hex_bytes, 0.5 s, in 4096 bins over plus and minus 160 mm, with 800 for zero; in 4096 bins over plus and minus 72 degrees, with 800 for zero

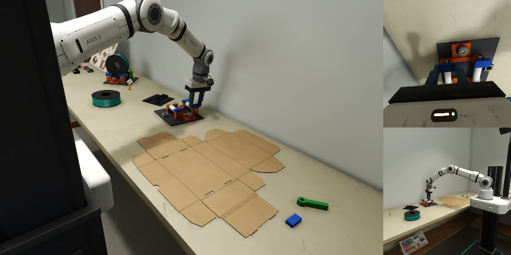R 38 412 1032, -9 99 7, -84 -5 -54, 38. Base. Camera 1294, 2 46 89, 100 -5 0

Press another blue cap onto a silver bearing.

8137E683F83F889802FFF800800800
